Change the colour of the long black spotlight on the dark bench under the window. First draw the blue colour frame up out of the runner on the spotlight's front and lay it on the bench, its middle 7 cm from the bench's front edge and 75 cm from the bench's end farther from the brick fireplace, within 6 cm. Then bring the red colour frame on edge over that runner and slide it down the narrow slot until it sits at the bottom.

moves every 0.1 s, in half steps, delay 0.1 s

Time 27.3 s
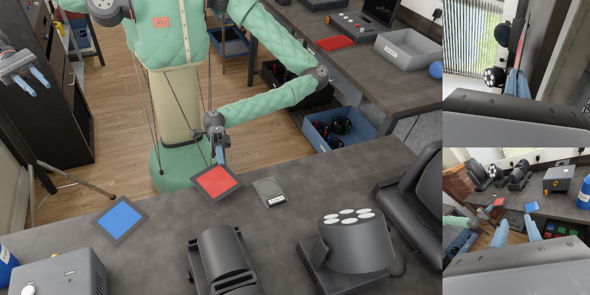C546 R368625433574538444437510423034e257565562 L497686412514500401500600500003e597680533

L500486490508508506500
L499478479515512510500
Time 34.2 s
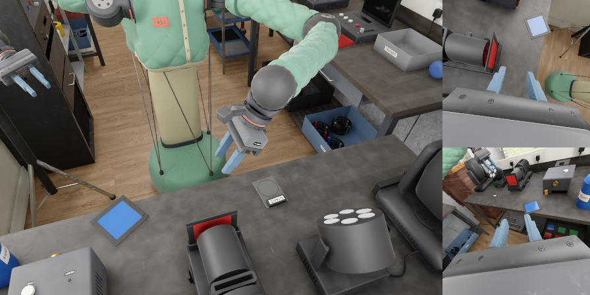C546 R368625433574538444437510423034e257565562 L498633369452587485469500595044e578610490

hold
hold
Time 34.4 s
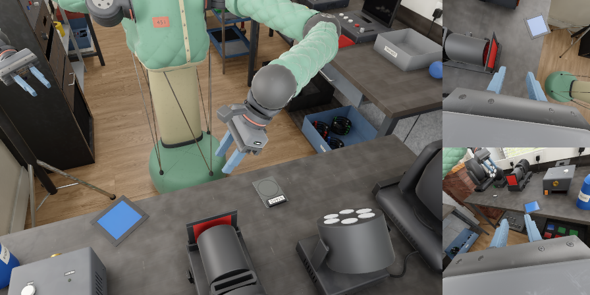C546 R368625433574538444437510423034e257565562 L498633369452587485469500595044e578610490

hold
hold
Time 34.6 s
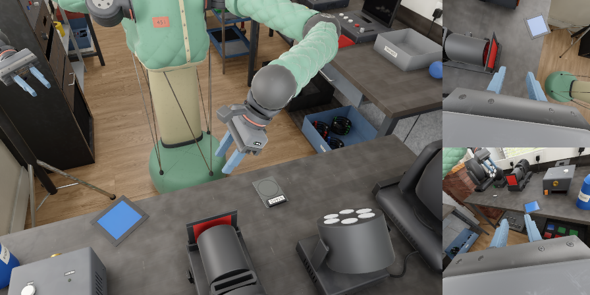C546 R368625433574538444437510423034e257565562 L498633369452587485470500595044e578610490

hold
hold
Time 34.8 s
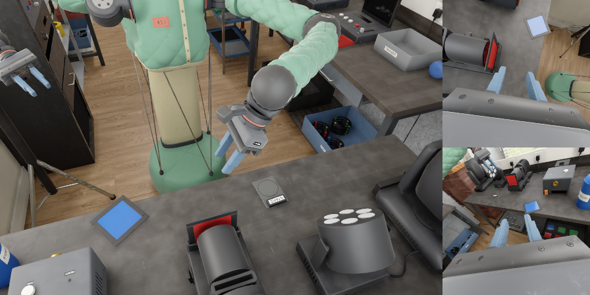C546 R368625433574538444437510423034e257565562 L498633369452587485470500595044e578610490

hold
hold
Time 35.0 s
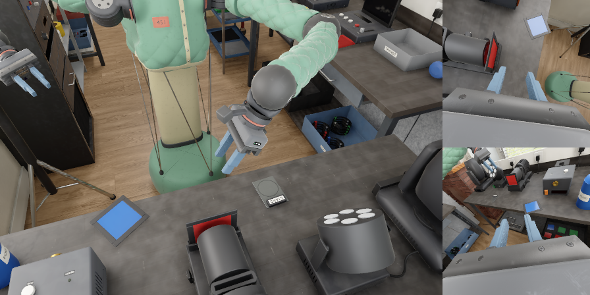C546 R368625433574538444437510423034e257565562 L498633369452587485470500595044e578610490

done
